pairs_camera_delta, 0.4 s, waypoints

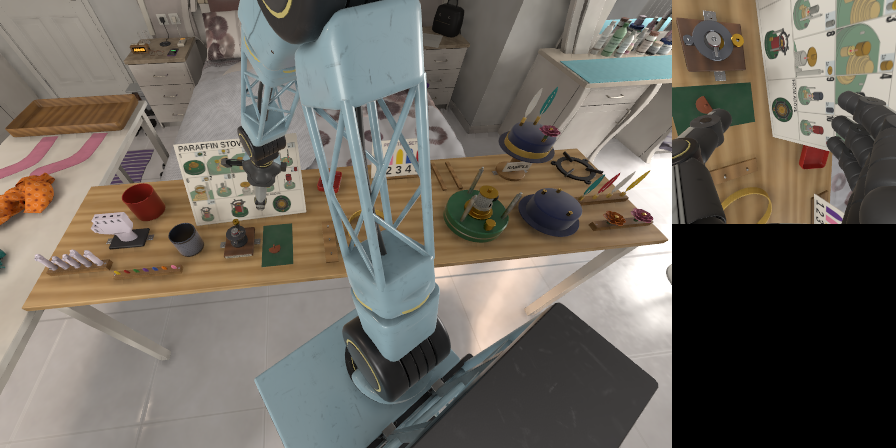R -233 -129 900, -25 23 94, -1 -97 23, 118, tips 0 -74 176, 30 68 178, 0 67 178, -30 68 178. Base. Camera 870, 0 -61 -79

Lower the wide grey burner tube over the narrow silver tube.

position x=-100 y=+24 z=-18 rotation rx=-8.4 ry=+1.6 rz=+21.3 grip=-9 thumb thumb_x=+0 thumb_y=+8 thumb_z=+0 index index_x=+0 index_y=-6 index_z=+0 middle middle_x=+0 middle_y=-5 middle_z=+1 ring ring_x=+0 ring_y=-5 ring_z=+1 | base forward=+0 left=+0 turn_left=-0.1
